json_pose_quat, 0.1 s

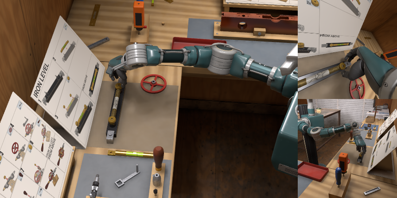R 745 -27 81, 0 0 -100, 90 -44 0, 38, tips 15 20 124, 24 73 125, 6 73 125, -10 40 66, -21 39 60. Base. Camera 29 1102 1426, 31 -60 -74, -89 -45 -1
{"arm": {"position": [0.745, -0.027, 0.081], "rotation": [0.001, -0.848, -0.530, -0.002], "gripper": 0.038, "thumb": [0.015, 0.020, 0.124], "index": [0.024, 0.073, 0.125], "middle": [0.006, 0.073, 0.125], "ring": [-0.010, 0.040, 0.066], "little": [-0.021, 0.039, 0.060]}, "base": [0.000, 0.000, 0.000]}

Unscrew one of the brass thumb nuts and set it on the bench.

{"arm": {"position": [0.746, -0.027, 0.064], "rotation": [0.001, -0.848, -0.530, -0.001], "gripper": 0.030, "thumb": [0.015, 0.027, 0.123], "index": [0.024, 0.070, 0.124], "middle": [0.006, 0.070, 0.124], "ring": [-0.010, 0.040, 0.065], "little": [-0.021, 0.039, 0.059]}}
